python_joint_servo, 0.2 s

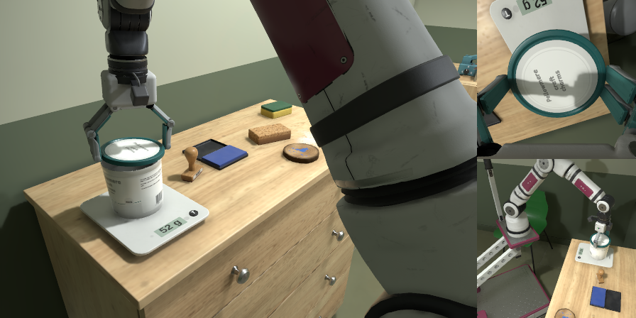R joints 49 33 -11 88 12 59 0, 625 -462 136, 7 3 -100, 90 43 8, 116. Torso joints 374. Camera 458 142 430, -5 -89 -46, -100 5 1
arm.servo_j([0.857, 0.584, -0.185, 1.536, 0.212, 1.030, 0.008])
arm.gripper.move(0.116)
torso.move(0.374)

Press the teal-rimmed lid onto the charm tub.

arm.servo_j([0.856, 0.590, -0.182, 1.547, 0.216, 1.012, 0.007])
arm.gripper.move(0.096)
